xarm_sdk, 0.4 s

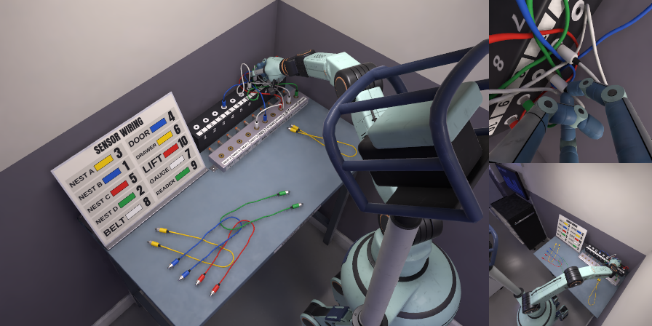R 747 -251 136, 80 15 -58, 57 10 82, 13, tips 0 28 101, 8 -1 142, -8 0 142. Base. Camera -89 673 1240, 41 -43 -80, -72 -70 0
arm.set_servo_cartesian([747.0, -251.4, 135.8, 125.4, -0.5, 100.3])
arm.set_gripper_position(77)
arm.move_thumb(0.0, 27.6, 100.7)
arm.move_index(7.5, -0.6, 141.5)
arm.move_middle(-8.1, -0.5, 141.7)
base.move(0.0, 0.0, 0.0)

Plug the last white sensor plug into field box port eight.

arm.set_servo_cartesian([740.5, -260.3, 137.0, 125.4, -0.5, 100.4])
arm.set_gripper_position(96)
arm.move_thumb(0.0, 28.0, 100.8)
arm.move_index(-10.7, -2.1, 130.6)
arm.move_middle(10.5, -1.9, 130.6)
